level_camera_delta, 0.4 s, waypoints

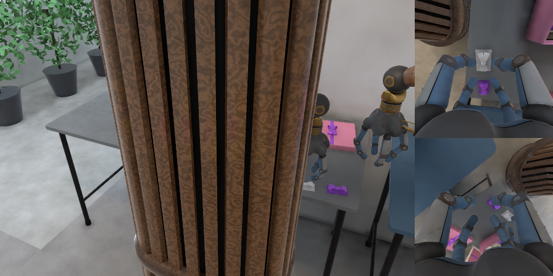R 567 669 958, 0 100 0, -97 0 26, 53, tips 0 -37 179, 36 0 179, 0 36 179, -36 0 178. L 360 785 1031, 0 100 0, -51 0 86, 53, tips 0 36 179, 37 0 179, 0 -37 179, -36 0 179. Base. Camera 858, -1 52 86, 100 3 0

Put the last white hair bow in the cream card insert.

R500500500500500500499t500500500i500500500m500500500r500500500 L502550499t500500500i499500500m500500499r500501500 B500500500
